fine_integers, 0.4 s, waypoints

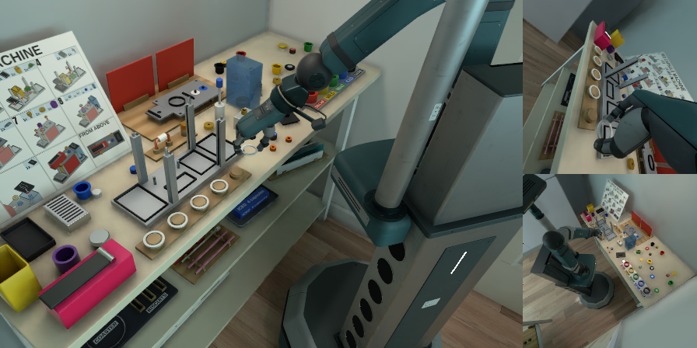R 175 398 910, 27 2 -96, -7 100 1, 21, tips 15 22 124, 16 72 125, 6 45 63. Base. Camera -506 621 1471, 70 -26 -66, -30 -95 7
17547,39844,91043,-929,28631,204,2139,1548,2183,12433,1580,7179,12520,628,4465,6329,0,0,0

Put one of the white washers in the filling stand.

23595,31867,91662,1260,28573,-1570,644,1629,3491,12215,1700,5951,12268,628,4469,6313,0,0,-6
